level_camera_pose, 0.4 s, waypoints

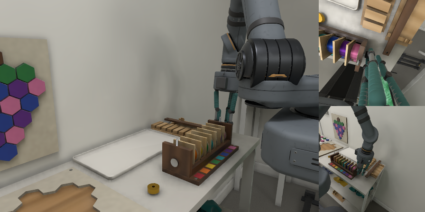R 226 260 749, -7 99 -9, -37 6 93, 27. Base. Camera 308, 0 23 97, 100 0 0
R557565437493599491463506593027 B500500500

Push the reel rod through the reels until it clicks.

R556565437493599491463506593017
